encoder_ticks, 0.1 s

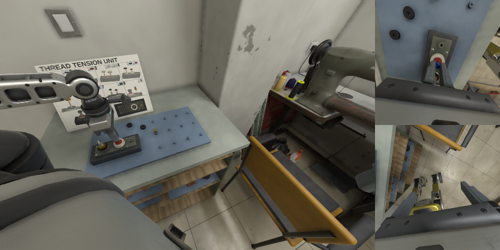R joints 131 57 -96 129 -55 98 -106, 282 -192 295, 0 0 -100, 0 -100 0, 110. L joints 72 111 -84 131 88 -78 -18, 238 426 97, 0 0 -100, -62 -78 0, 12. Torso joints 434. Base. Head 30 45. Camera 111 41 459, 61 35 -71, 50 -87 0
3537,2692,958,3518,1427,3160,840,110,2872,3309,1093,3539,3047,1160,1846,12,434,0,0,2048,2388,2558

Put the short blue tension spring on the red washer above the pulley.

3537,2692,958,3518,1427,3160,840,110,2857,3302,1071,3535,3026,1189,1852,8,434,0,0,2048,2388,2558
